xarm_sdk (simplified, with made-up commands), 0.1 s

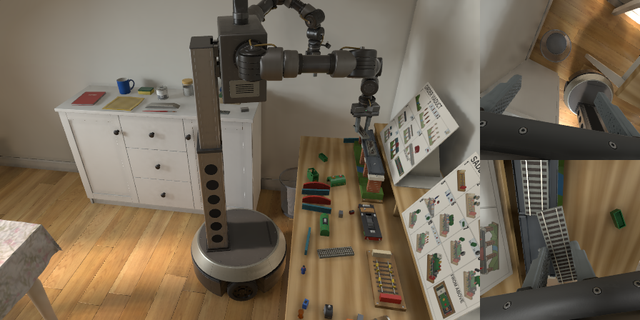R 577 -107 965, 0 0 -100, -100 0 0, 32. L 481 440 1059, 0 0 -100, 0 -100 0, 110. Base. Camera -54 -1458 1716, 5 84 -54, 100 -7 -3
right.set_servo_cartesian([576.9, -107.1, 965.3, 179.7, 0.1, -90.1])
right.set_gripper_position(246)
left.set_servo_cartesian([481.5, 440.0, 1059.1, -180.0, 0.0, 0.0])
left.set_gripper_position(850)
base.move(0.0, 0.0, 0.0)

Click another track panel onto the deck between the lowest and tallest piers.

right.set_servo_cartesian([608.4, -102.1, 964.1, 180.2, 0.0, -102.1])
right.set_gripper_position(0)
left.set_servo_cartesian([481.7, 440.1, 1059.2, -180.0, 0.0, 0.0])
